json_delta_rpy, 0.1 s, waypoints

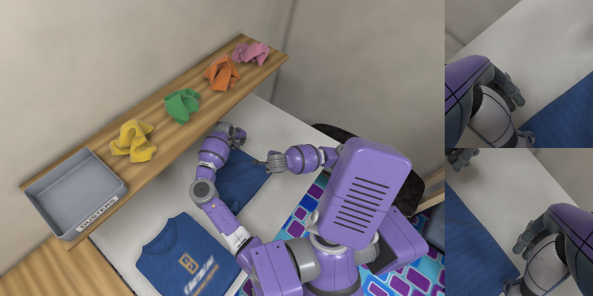R 507 -10 854, -5 3 -100, 86 -51 -6, 36, tips 16 21 124, 21 72 125, 4 73 125, -13 73 122. L 664 93 848, -4 5 -100, -54 84 6, 36, tips 15 -21 124, 21 -72 125, 4 -73 125, -12 -73 121. Base. Camera 39 341 1826, 54 -14 -83, -25 -97 0

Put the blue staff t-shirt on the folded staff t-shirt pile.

{"right": {"position": {"x": 13.6, "y": 0.1, "z": -17.7}, "rotation": {"roll": 0.6, "pitch": 1.0, "yaw": -13.1}, "thumb": {"thumb_x": -0.1, "thumb_y": -0.7, "thumb_z": 0.0}, "index": {"index_x": -0.1, "index_y": 0.8, "index_z": 0.2}, "middle": {"middle_x": 0.0, "middle_y": -0.1, "middle_z": 0.0}, "ring": {"ring_x": 0.0, "ring_y": -0.5, "ring_z": -0.1}}, "left": {"position": {"x": 8.2, "y": 3.8, "z": -16.5}, "rotation": {"roll": 0.6, "pitch": 0.4, "yaw": 2.3}, "grip": 0.39, "thumb": {"thumb_x": -0.1, "thumb_y": 0.3, "thumb_z": 0.0}, "index": {"index_x": -0.1, "index_y": -0.9, "index_z": -0.3}, "middle": {"middle_x": 0.2, "middle_y": -0.2, "middle_z": -0.1}, "ring": {"ring_x": -0.1, "ring_y": -0.7, "ring_z": -0.2}}, "base": {"forward": -1.0, "left": 0.5, "turn_left": 0.0}}
